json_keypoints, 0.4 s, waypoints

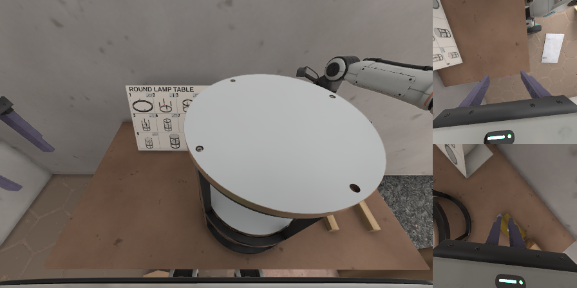R 635 -298 787, 19 16 -97, 63 -77 0, 20. L 347 420 931, 0 0 -100, -100 4 0, 90. Base. Head 0 50. Camera 147 0 1243, 64 0 -77, 0 -100 0
{"right": {"points": [612.2, -317.4, 903.4, 622.7, -282.9, 787.2, 648.1, -313.9, 787.2]}, "left": {"points": [347.9, 420.0, 1051.1, 292.5, 422.7, 931.4, 402.2, 417.9, 930.9]}, "base": [0.0, 0.0, 0.000], "head": [-0.001, 0.871]}

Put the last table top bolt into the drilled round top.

{"right": {"points": [619.3, -329.8, 767.9, 637.3, -295.5, 652.6, 658.1, -329.8, 652.6]}, "left": {"points": [348.0, 420.1, 1051.4, 292.7, 422.8, 931.7, 402.4, 418.0, 931.2]}, "base": [-0.1, 0.0, 0.000]}
